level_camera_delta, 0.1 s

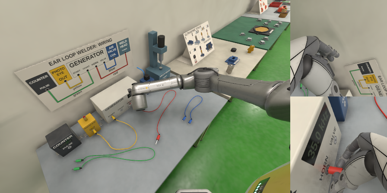R -138 666 574, -68 68 26, 66 41 64, 1, tips 18 39 121, 19 64 123, 7 48 68, -11 46 60. L -372 229 34, 11 13 98, 90 -44 -4, 104, tips 9 10 133, 25 -112 135, 6 -113 135, -11 -113 131. Base. Camera 704, -5 71 70, 100 7 0

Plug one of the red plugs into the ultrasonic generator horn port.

R492499508501500500499t502521491i503480489m500499500r500500500 L499501501500500500500 B500500500
